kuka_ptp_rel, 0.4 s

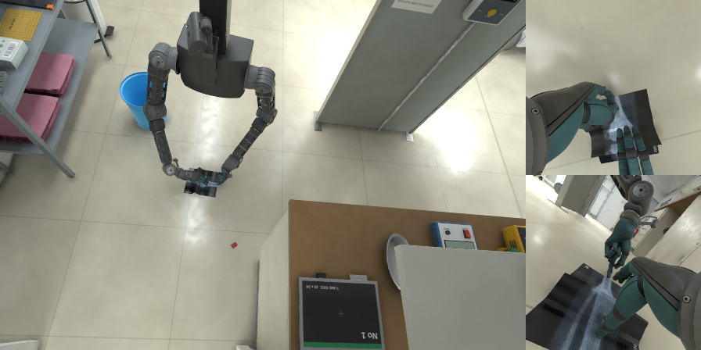R joints 16 13 -52 45 109 -50 -120, 342 -17 35, -2 38 -93, -4 93 38, 95, tips 15 -8 124, 21 100 126, 4 102 126, -13 103 121. L joints -14 13 -27 85 24 -51 132, 329 70 64, 35 -79 -50, 22 -45 86, 0, tips 33 -78 94, 29 -110 121, 6 -40 64, -10 -37 59. Torso joints 20. Base. Camera 1106 244 1910, -43 6 -90, -16 98 15

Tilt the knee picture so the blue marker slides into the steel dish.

R: PTP_REL {A1 0.01, A2 -0.10, A3 -0.01, A4 -0.07, A5 -0.01, A6 0.03, A7 -0.02}
R: GRIP(94.3)
L: PTP_REL {A1 0.35, A2 -1.71, A3 -0.51, A4 -0.69, A5 -1.90, A6 -0.14, A7 0.89}
